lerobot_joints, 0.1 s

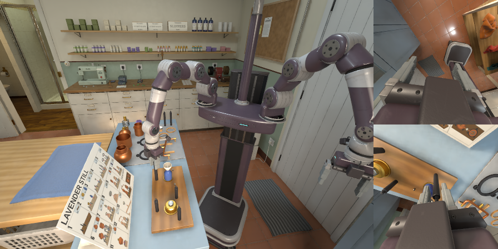R joints 13 50 20 89 0 22 0, 464 -282 972, 0 0 -100, -23 -97 0, 30. L joints 45 24 20 102 0 34 -45, 332 457 1116, 0 0 -100, 0 -100 0, 94. Torso joints 887. Base. Camera 966 200 1585, -76 -44 -48, -50 86 1
{"right_j1.pos": 13.1, "right_j2.pos": 49.8, "right_j3.pos": 19.9, "right_j4.pos": 88.9, "right_j5.pos": -0.1, "right_j6.pos": 21.5, "right_j7.pos": 0.1, "right_grip.pos": 32, "left_j1.pos": 44.8, "left_j2.pos": 24.2, "left_j3.pos": 19.9, "left_j4.pos": 101.9, "left_j5.pos": 0.0, "left_j6.pos": 34.1, "left_j7.pos": -44.8, "left_grip.pos": 100, "t1.pos": 886.6, "forward.pos": 0.0, "left.pos": 0.0, "turn_left.pos": 0.0}

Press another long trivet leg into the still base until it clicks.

{"right_j1.pos": 13.4, "right_j2.pos": 44.9, "right_j3.pos": 19.1, "right_j4.pos": 91.8, "right_j5.pos": -0.1, "right_j6.pos": 24.3, "right_j7.pos": -0.2, "right_grip.pos": 32, "left_j1.pos": 44.8, "left_j2.pos": 24.2, "left_j3.pos": 19.9, "left_j4.pos": 101.9, "left_j5.pos": 0.1, "left_j6.pos": 34.0, "left_j7.pos": -44.9, "left_grip.pos": 100, "t1.pos": 886.8, "forward.pos": 0.0, "left.pos": 0.0, "turn_left.pos": 0.0}
